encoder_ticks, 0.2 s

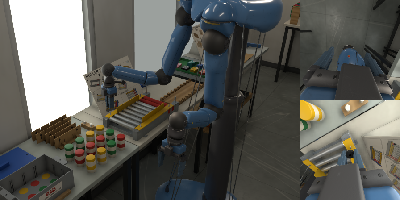R joints 3 12 95 1 -107 -30, 504 -234 129, 0 1 -100, 46 -89 -1, 23. L joints 40 -15 127 0 -103 -1, 302 402 147, 13 11 -99, 64 -77 0, 94. Torso joints 777. Base. Camera 623 1502 1081, -18 -87 -47, -98 19 2
2079,2183,3133,2054,827,1709,23,2504,1881,3493,2049,881,2042,94,777,0,0,2048

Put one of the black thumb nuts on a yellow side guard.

2080,2181,3127,2054,835,1708,0,2504,1880,3494,2049,881,2042,94,777,0,0,2048
